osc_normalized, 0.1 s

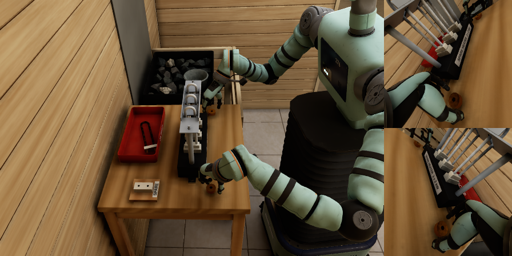R 485 -147 25, -1 0 -100, 90 44 0, 34, tips 12 6 105, 13 69 105, 5 37 62. L 540 217 25, 0 0 -100, -72 69 0, 33, tips 13 -7 105, 13 -69 105, 6 -36 63. Base. Camera 616 813 791, -4 -75 -66, -99 10 -5

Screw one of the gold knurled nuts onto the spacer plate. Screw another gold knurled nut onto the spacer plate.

[0.001, 0.000, -0.019, 0.000, 0.000, 0.000, 0.28, 0.000, 0.000, 0.000, 0.000, -0.008, 0.000, 0.000, 0.000, 0.000, -0.006, -0.005, -0.019, 0.000, 0.000, 0.000, 0.30, 0.000, -0.008, 0.000, 0.000, 0.007, 0.000, 0.000, 0.000, 0.000, 0.000, 0.000, 0.000]
